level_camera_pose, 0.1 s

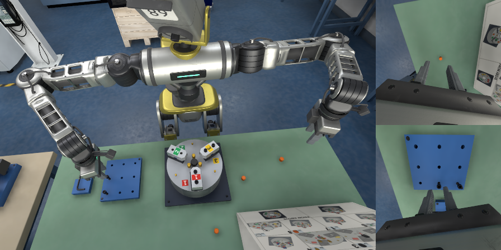R -363 673 276, 0 100 0, 31 0 -95, 25. L 392 576 356, 0 100 0, -28 0 -96, 42. Base. Camera 757, -5 81 58, 100 6 0
R409668319500600500531500405025 L598644339500600500472500404042 B500500500

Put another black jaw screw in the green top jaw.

R409671319500600500532500405025
